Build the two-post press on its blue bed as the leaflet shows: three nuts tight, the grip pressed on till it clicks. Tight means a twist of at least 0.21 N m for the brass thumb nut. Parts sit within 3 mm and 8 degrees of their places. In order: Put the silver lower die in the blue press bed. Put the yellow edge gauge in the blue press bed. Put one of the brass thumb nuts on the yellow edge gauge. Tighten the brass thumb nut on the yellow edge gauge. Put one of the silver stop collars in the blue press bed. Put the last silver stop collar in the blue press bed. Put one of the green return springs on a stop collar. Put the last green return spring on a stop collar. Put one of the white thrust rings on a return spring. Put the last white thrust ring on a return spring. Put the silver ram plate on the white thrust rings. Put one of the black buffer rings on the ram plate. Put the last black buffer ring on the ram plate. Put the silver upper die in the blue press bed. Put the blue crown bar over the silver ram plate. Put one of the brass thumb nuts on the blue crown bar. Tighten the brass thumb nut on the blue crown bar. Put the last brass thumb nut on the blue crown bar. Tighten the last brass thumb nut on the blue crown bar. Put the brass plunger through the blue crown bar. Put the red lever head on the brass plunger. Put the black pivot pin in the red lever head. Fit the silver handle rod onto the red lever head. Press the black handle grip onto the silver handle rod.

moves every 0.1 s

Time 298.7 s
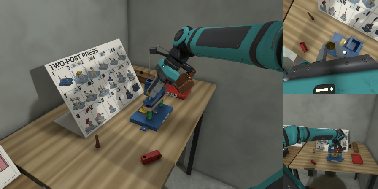C530 R510595416446584490482500598027

R501510500
hold
hold
R500508500
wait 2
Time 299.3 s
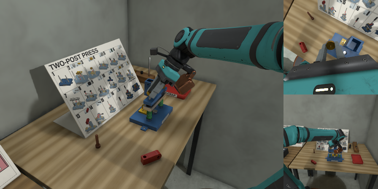C530 R510595416445583491482499598027

R500503500
R500499500
R500495500
R500492500
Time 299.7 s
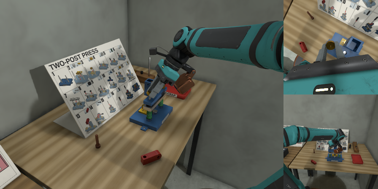C530 R510595416447584490482500598027

R501491500
R501493499
hold
hold
hold
